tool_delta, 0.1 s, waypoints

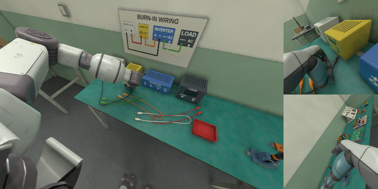R 591 322 -98, -2 19 98, 99 13 -1, 119, tips 21 -14 152, 30 130 154, 6 130 155. L -97 620 578, 11 98 14, 78 0 -62, 0, tips 24 -45 133, 26 -74 137, 8 -54 93. Base. Head 26 51. Camera 624, 0 77 63, 100 0 0

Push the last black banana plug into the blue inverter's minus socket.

R500500499500500500500t500500500 L499500500500500499500t500500500i500501499m501500500 B500500499 E496499
